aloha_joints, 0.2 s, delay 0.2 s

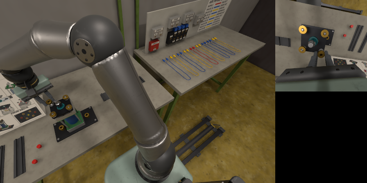R joints -11 26 31 91 -14 66 -150, 480 296 217, 0 0 -100, -27 96 0, 23. Torso joints 533. Base. Camera -3 110 678, 53 -33 -78, -53 -85 0
[-0.192, 0.459, 0.543, 1.590, -0.252, 1.158, -2.623, 0.21, 0.533, 0.000, 0.000, 0.000]

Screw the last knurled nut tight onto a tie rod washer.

[-0.194, 0.468, 0.540, 1.606, -0.259, 1.134, -2.617, 0.00, 0.533, 0.000, 0.000, 0.000]
